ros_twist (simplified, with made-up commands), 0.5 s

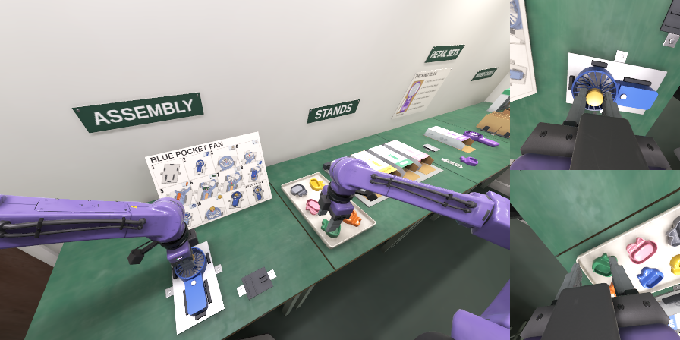R 420 -301 102, 0 0 -100, 100 -3 0, 53. L 381 151 65, 0 0 -100, -96 -27 0, 32. Base. Camera 134 -13 596, 76 -12 -64, -15 -99 0

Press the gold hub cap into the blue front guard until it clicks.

right_twist: {linear: {x: 0.000, y: 0.000, z: 0.000}, angular: {x: 0.00, y: 0.00, z: 0.00}}
right_gripper: {position: 0.053}
left_twist: {linear: {x: 0.000, y: 0.000, z: -0.016}, angular: {x: 0.00, y: 0.00, z: 0.00}}
left_gripper: {position: 0.000}
cmd_vel: {linear: {x: 0.000, y: 0.000}, angular: {z: 0.000}}
